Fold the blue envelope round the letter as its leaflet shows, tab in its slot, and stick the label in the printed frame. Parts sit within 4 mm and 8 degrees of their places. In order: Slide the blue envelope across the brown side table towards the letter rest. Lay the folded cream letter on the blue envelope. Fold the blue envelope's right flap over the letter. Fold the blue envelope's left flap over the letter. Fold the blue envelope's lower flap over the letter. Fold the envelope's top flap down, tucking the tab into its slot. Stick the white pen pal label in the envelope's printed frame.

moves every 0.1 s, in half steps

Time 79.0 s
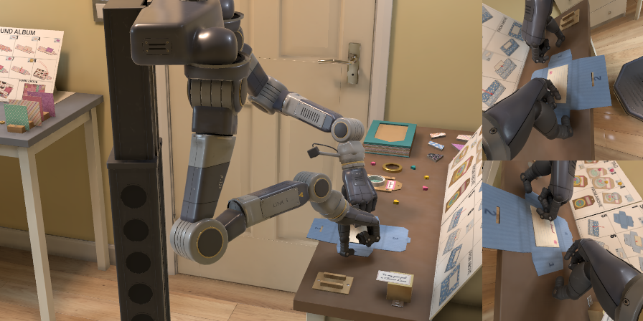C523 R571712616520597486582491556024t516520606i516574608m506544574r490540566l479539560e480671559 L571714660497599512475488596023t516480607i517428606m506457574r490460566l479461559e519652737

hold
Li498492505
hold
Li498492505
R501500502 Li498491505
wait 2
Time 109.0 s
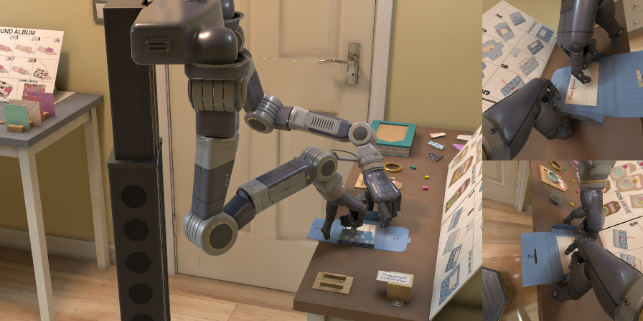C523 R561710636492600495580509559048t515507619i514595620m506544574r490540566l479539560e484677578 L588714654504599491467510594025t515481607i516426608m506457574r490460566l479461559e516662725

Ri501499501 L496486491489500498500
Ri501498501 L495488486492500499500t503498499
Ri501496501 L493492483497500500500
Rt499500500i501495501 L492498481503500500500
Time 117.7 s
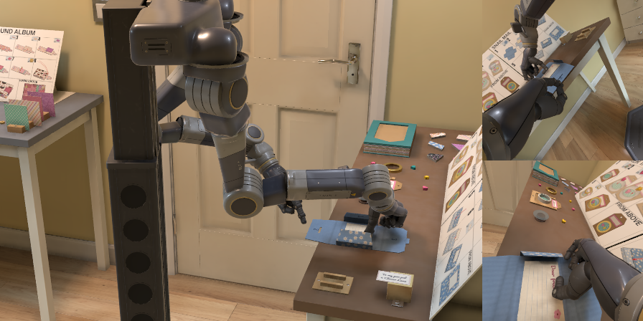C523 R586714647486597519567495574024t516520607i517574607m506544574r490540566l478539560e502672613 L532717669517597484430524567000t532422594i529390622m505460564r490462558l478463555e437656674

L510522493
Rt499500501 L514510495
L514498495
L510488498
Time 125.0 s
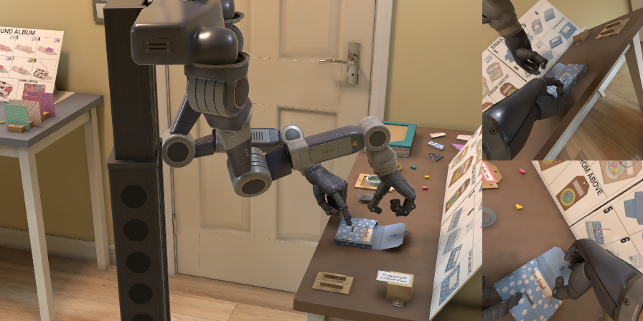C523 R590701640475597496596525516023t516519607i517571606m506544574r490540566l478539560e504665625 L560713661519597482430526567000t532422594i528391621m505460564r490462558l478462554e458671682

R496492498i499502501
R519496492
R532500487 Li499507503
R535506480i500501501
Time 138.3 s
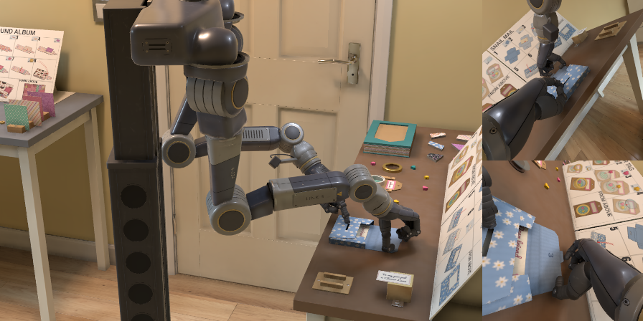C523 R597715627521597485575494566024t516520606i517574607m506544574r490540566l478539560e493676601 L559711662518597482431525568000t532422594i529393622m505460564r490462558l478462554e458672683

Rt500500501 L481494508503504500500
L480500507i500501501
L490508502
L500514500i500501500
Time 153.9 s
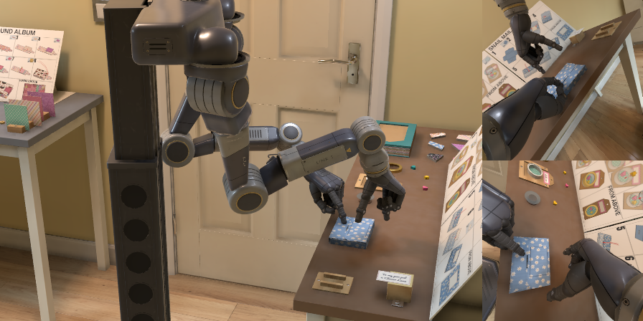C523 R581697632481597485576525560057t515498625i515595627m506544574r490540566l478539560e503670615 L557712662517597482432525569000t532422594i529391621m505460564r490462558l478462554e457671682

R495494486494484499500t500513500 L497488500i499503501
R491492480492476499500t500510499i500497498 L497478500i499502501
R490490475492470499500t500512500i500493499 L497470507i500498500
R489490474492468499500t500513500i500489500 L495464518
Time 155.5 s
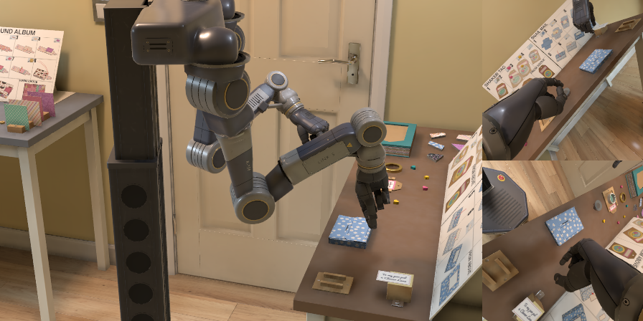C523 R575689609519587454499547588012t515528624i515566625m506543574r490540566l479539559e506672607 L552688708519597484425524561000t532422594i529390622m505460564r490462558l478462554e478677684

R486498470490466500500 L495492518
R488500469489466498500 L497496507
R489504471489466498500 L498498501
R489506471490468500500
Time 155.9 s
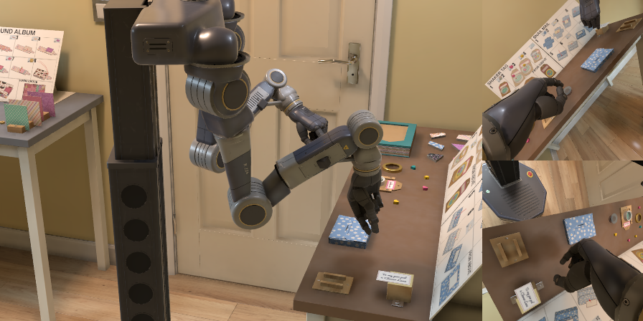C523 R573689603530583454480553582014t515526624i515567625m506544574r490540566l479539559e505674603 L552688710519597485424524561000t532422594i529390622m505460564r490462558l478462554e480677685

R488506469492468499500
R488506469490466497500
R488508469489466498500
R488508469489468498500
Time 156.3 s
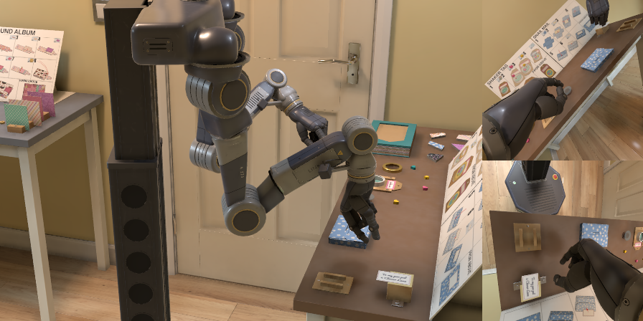C523 R572691596545579458459560569014t515526624i515567625m506544574r490540566l479539559e502675599 L552688710519597485424524561000t532422594i529390622m505460564r490462558l478462554e480677685

R489508471490468500500
R489506471490466500500
R490506468489466498500
R490506468489468498500
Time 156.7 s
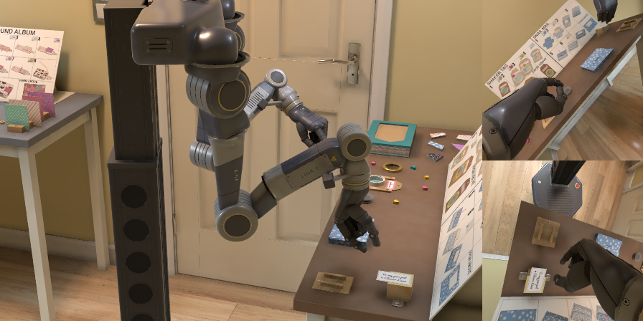C523 R570693589555575465444565551014t515526624i515567625m506544574r490540566l479539559e497676595 L552688710519597485424524561000t532422594i529390622m505460564r490462558l478462554e480677685

R488506469490468497500
R488506469490466497500
R491506470490468500500
R492506471490470500500
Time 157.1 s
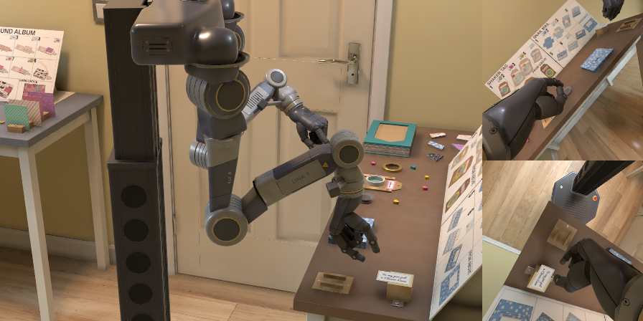C523 R569694583564572474434569531014t515526624i515567625m506544574r490540566l479539559e492677591 L552688710519597485424524561000t532422594i529390622m505460564r490462558l478462554e480677685

R492506479492476499500
R495502486496484498500
R496500491497492500500
hold
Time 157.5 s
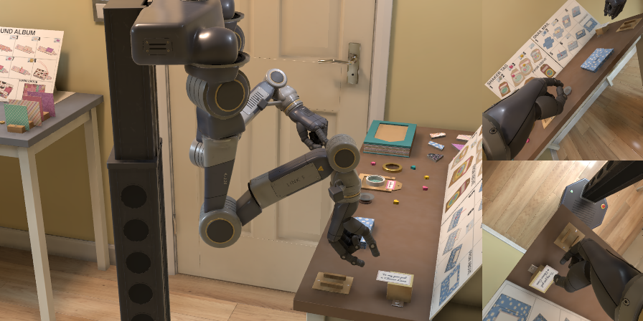C523 R568695580567571479432570521014t515526624i515567625m506544574r490540566l479539559e489677589 L552688710519597485424524561000t532422594i529390622m505460564r490462558l478462554e480677685

hold
hold
hold
R503506498
R511516495
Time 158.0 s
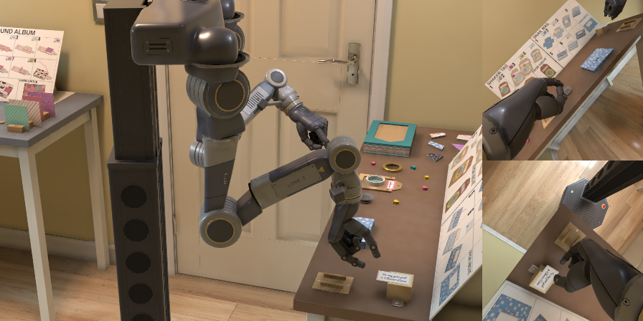C523 R569696580567571479432570521014t515526624i515567625m506544574r490540566l479539559e489677589 L552688710519597485424524561000t532422594i529390622m505460564r490462558l478462554e480677685

R519524492
R522528489502500499500
R522528489
R519524492
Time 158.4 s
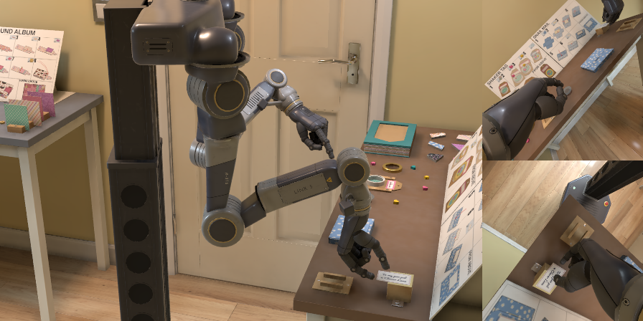C523 R574702578567571479432570521014t515526624i515567625m506544574r490540566l479539559e491677590 L552688710519597485424524561000t532422594i529390622m505460564r490462558l478462554e480677685

R512514496
R506508498
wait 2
R499498498
hold
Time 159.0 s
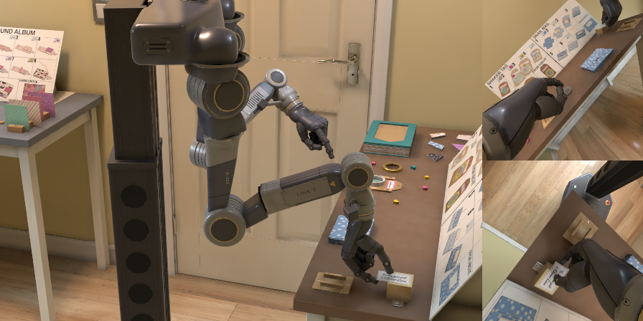C523 R576704578567571479432571521014t515526624i515567625m506544574r490540566l479539559e492677590 L552688710519597485424524561000t532422594i529390622m505460564r490462558l478462554e480677685

Rt500505500i500496500
Rt500506500i500495500
Ri500495500
Rt500505500i500495500
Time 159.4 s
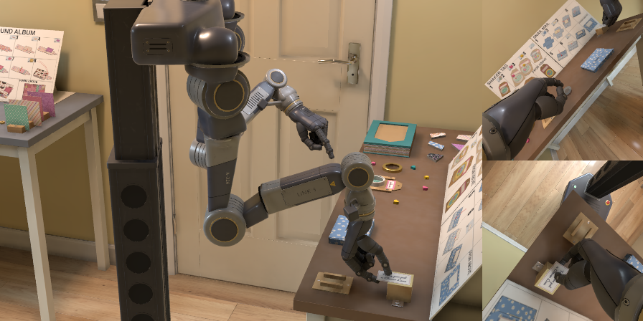C523 R576704578567571479432571521006t515532624i515562626m506543574r490540566l479539559e492677590 L552688710519597485424524561000t532422594i529390622m505460564r490462558l478462554e480677685

Rt500504500i501495500
Rt500504500i501494500
Rt500505500i501494500
Rt500505500i500495500
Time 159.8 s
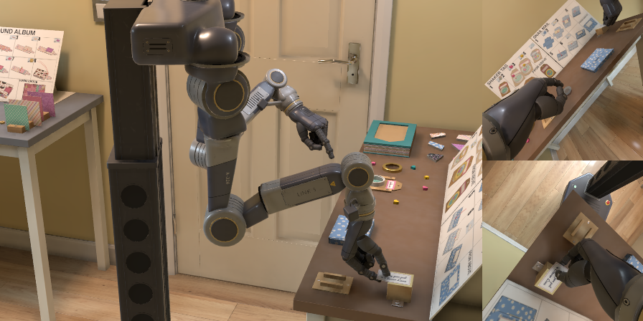C523 R576704578567571479432571521000t515537625i516556626m506543574r490540566l479539559e492677590 L552688710519597485424524561000t532422594i529390622m505460564r490462558l478462554e480677685

Rt500505500i500494500
Rt500503499i500496499
Rt501507497i502492497m500500497r500500498l500500498
Ri501494497r500500497 L500500500
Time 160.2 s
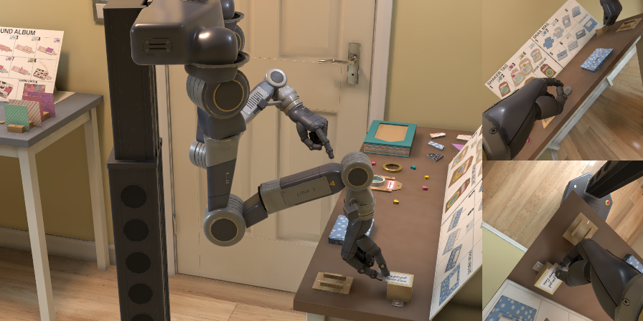C523 R576703578568571479433571521000t515538624i517552625m506544573r490540565l479539558e492677590 L552688710519597485424524561000t532422594i529390622m505460564r490462558l478462554e480677685

Rt501510497i501494498m500500497l501500497
Rm500500497r500500497
Rt501509498i501495499m500500497r500500497l501501498
Rm500500497l500500498
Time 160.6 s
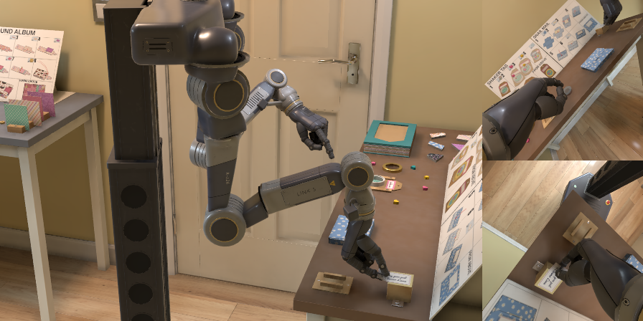C523 R576703578568571479433571521000t515538625i517551625m506544569r490540561l479540556e492677590 L552688710519597485424524561000t532422594i529390622m505460564r490462558l478462554e480677685

Rm500500497r500500497l500500498
Rm500500497l500500498
R499496498r500501498l500501498
R502490499m500501498
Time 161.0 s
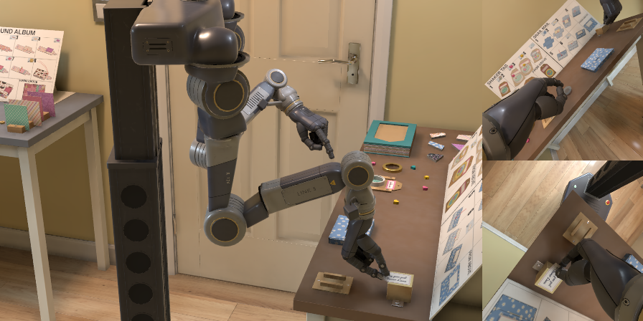C523 R576703578568571479433571521000t515539625i517551625m506544566r490540559l479540553e492677591 L552688710519597485424524561000t532422594i529390622m505460564r490462558l478462554e480677685

R503478498
R503466498r500501499l500501499
R506458501499502498500e529496521
R507456507499506498500e533494523
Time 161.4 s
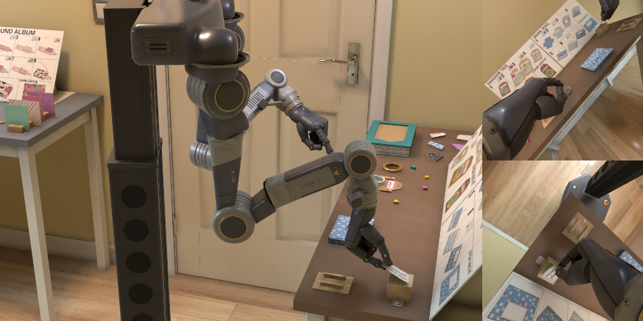C523 R577695578568570478433571522000t515540624i517551625m506545565r490542558l478541552e497677593 L552688710519597485424524561000t532422594i529390622m505460564r490462558l478462554e480677685

R507464520500514500500
R503476532502524499500
R501488543500530497500
R499494550500534497500
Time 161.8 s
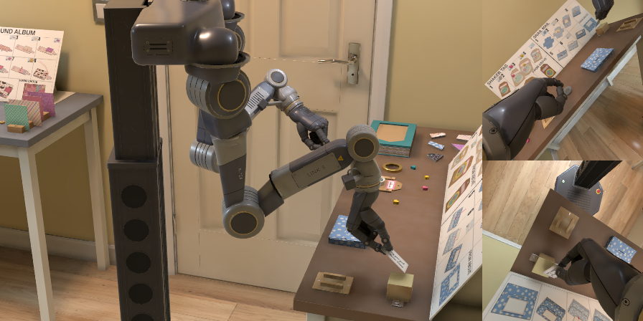C523 R578691585563570466439571534000t515540624i517551625m506545565r490542558l478541552e501676597 L552688710519597485424524561000t532422594i529390622m505460564r490462558l478462554e480677685

R497496551500536497500
R497496551502536499500
R498498553502536499500
R500496552502536496500
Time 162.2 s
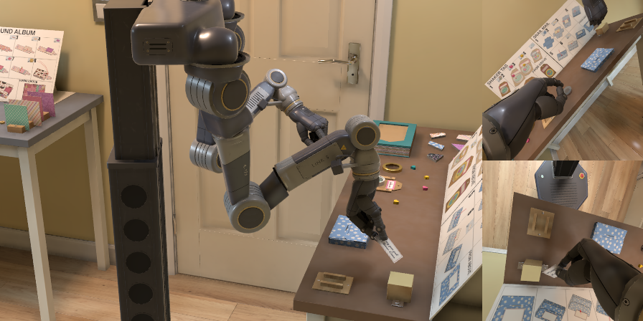C523 R577690596552569450452572550000t515540624i517551625m506545565r490542558l478541552e503675601 L552688710519597485424524561000t532422594i529390622m505460564r490462558l478462554e480677685

R499496550502536496500
R496498549502536499500
R497498551502536499500
R499498550500536497500
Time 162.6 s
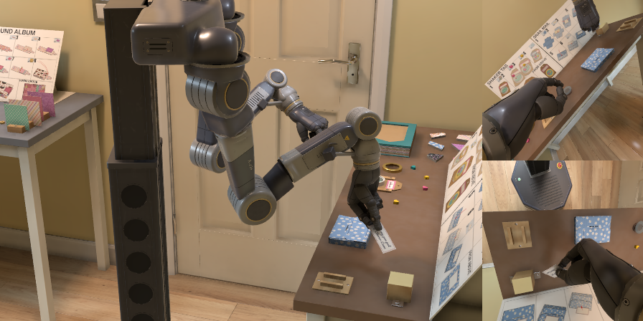C523 R577690607538569438469572562000t515540624i517551625m506545565r490542558l478541552e506673607 L552688710519597485424524561000t532422594i529390622m505460564r490462558l478462554e480677685

R500500549502536496500
R500504549503536498500e508486536
R497506548502536499500
R499506550500534497500
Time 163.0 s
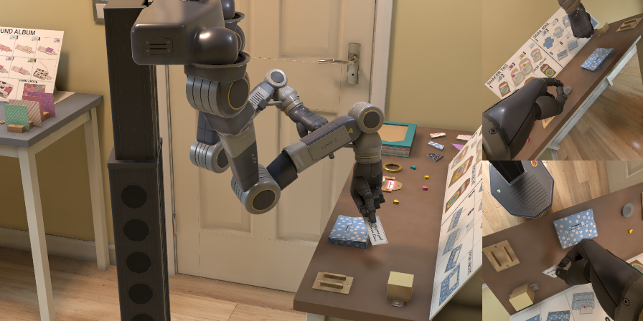C523 R576691617522569431486572568000t515540624i517551625m506545565r490542558l478541552e509670614 L552688710519597485424524561000t532422594i529390622m505460564r490462558l478462554e480677685

R500506549502534496500t501508497r499501499
R499508547503536498500
R499508547503536498500
R499508547500536497500
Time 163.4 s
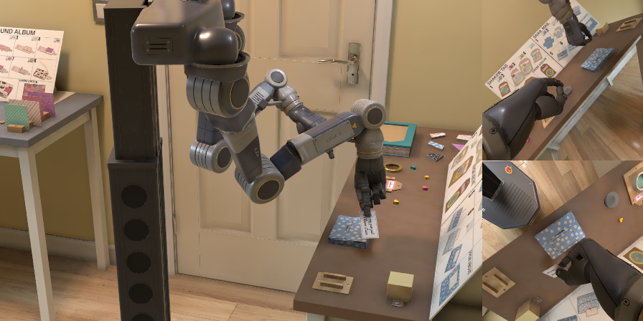C523 R575693629502569428508572569000t515540624i517552625m506545565r490542557l478541552e511666620 L552688710519597485424524561000t532422594i529390622m505460564r490462558l478462554e480677685

R499506547500536497500
R499506544503536498500
R498508543503534498500
R499506540500530497500
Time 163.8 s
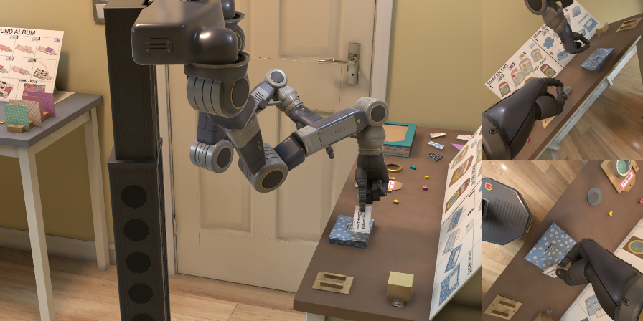C523 R575695640484570430527571565000t515540624i517552625m506545565r490542557l478541552e513662626 L552688710519597485424524561000t532422594i529390622m505460564r490462558l478462554e480677685

R499504530500522497500
R499502516502514499500
R499500506502508499500
R498500501
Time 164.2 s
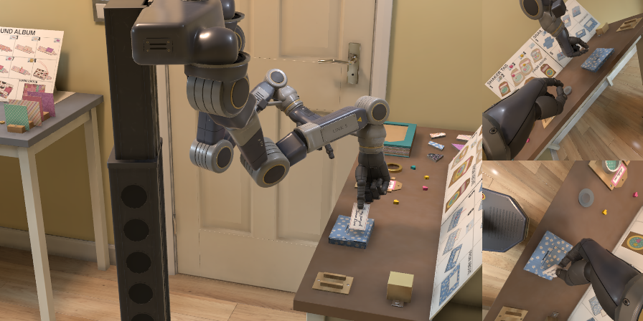C523 R575695643478570433535570562000t515540624i517552625m506545565r490542557l478541552e514660628 L552688710519597485424524561000t532422594i529390622m505460564r490462558l478462554e480677685

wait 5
R498498497
hold
Rt502508498
hold
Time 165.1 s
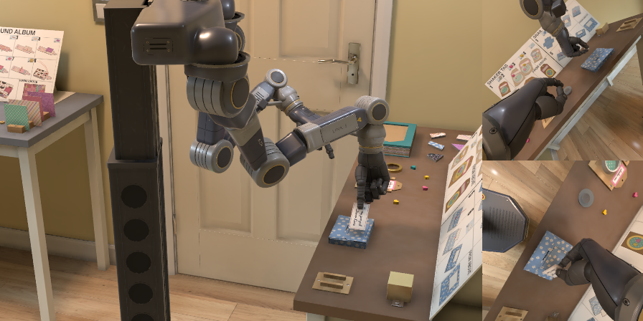C523 R575695643478571433535570562000t515540624i517552625m506545565r490542557l478541552e514660628 L552688710519597485424524561000t532422594i529390622m505460564r490462558l478462554e480677685

R498500497
hold
R497504500
R497510500
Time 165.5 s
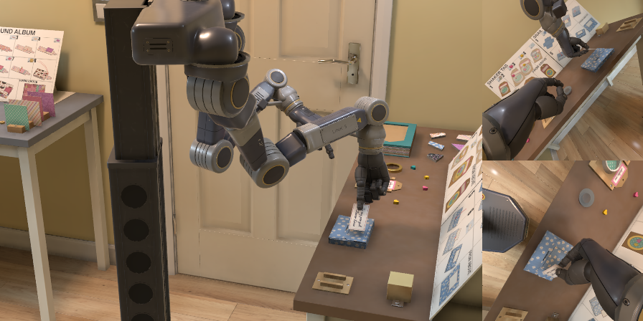C523 R574696643478571433535570562000t516541624i517552625m506545565r490542557l478541552e514660628 L552688710519597485424524561000t532422594i529390622m505460564r490462558l478462554e480677685

R497516500503500500500
R497520500507498500500e493504500
R498518501515498497500
R500514503524500493500
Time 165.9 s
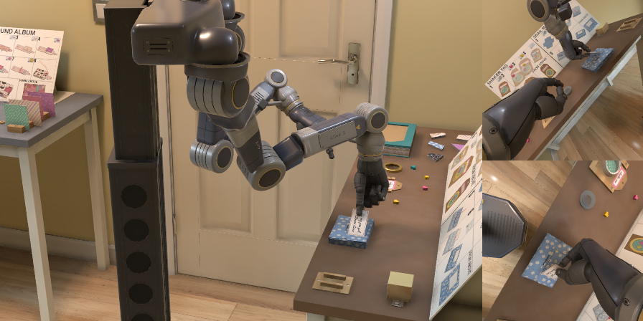C523 R574700644479576439535564568000t516541624i517552625m506545565r490542557l478541552e512661628 L552688710519597484424524561000t532422594i529390622m505460564r490462558l478462554e480677685

R498510501529500489500
R499508498532500487500
R499508498534500489500
R498508497534500489500
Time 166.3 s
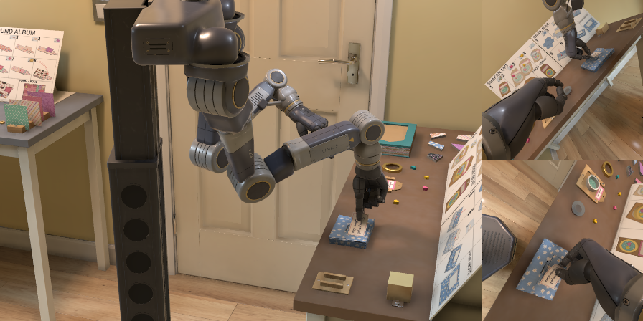C523 R575703645486590459540543581000t516541624i517552625m506545565r490542557l478541552e506667622 L552688710519597485424524561000t532422594i529390622m505460564r490462558l478462554e480677685

R497506495534500489500
R497506495534500489500
R497506492532500490500
R497504492532500490500
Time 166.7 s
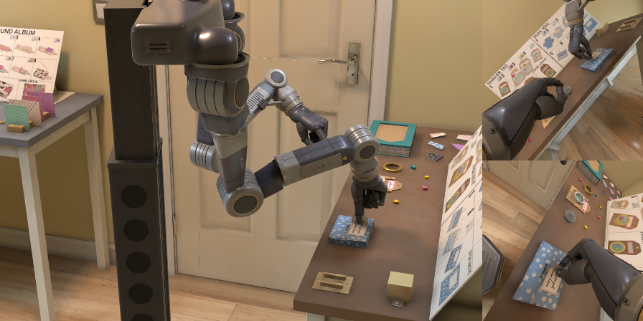C523 R575705645494598483542518589000t516541624i517552625m506545565r490542557l478541552e500672614 L552688710519597485424524561000t532422594i529390622m505460564r490462558l478462554e480677685

R497504492534500489500
R496506491534500489500
R496508491534500489500
R496508491532500490500
